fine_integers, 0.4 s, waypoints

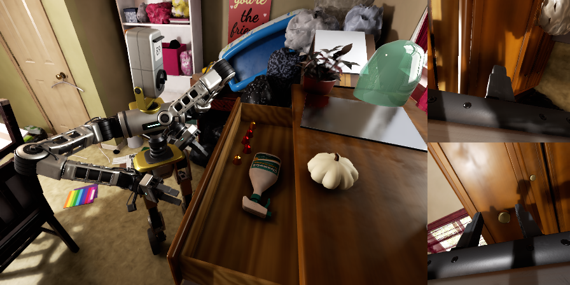R 496 -28 62, 72 69 -7, -17 8 -98, 55. L 368 134 101, 60 50 -62, -45 -43 -79, 0. Camera 969 -103 642, -73 34 -60, 43 90 -1
49571,-2754,6214,-14644,7861,-4801,5488,36844,13427,10089,-20885,9241,-4936,0

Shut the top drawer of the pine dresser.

49576,-2737,6230,-14639,7862,-4801,5488,37516,14102,7112,-20618,9070,-5100,0
